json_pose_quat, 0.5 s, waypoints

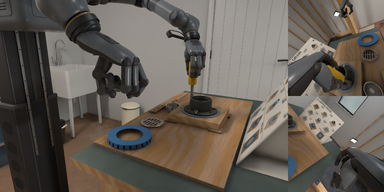R 482 -203 204, 1 0 -100, 99 16 1, 9, tips 17 29 107, 25 64 109, 6 44 75, -13 40 67. L 524 273 190, 0 1 -100, -55 83 1, 33, tips 17 -22 123, 26 -71 124, 6 -71 125, -13 -40 66. Base. Camera 690 -535 319, -41 87 -27, 91 42 0
{"right": {"position": [0.482, -0.203, 0.204], "rotation": [0.002, 0.647, 0.763, 0.002], "gripper": 0.009, "thumb": [0.017, 0.029, 0.107], "index": [0.025, 0.064, 0.109], "middle": [0.006, 0.044, 0.075], "ring": [-0.013, 0.040, 0.067]}, "left": {"position": [0.524, 0.273, 0.190], "rotation": [0.001, 0.289, -0.957, -0.005], "gripper": 0.033, "thumb": [0.017, -0.022, 0.123], "index": [0.026, -0.071, 0.124], "middle": [0.006, -0.071, 0.125], "ring": [-0.013, -0.040, 0.066]}, "base": [0.000, 0.000, 0.000]}

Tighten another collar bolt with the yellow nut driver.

{"right": {"gripper": 0.010, "index": [0.026, 0.064, 0.109]}, "left": {"position": [0.528, 0.270, 0.192], "rotation": [-0.003, 0.570, -0.822, 0.002], "gripper": 0.034, "thumb": [0.017, -0.021, 0.123], "index": [0.025, -0.071, 0.124], "middle": [0.006, -0.073, 0.125]}, "base": [0.000, 0.000, 0.001]}
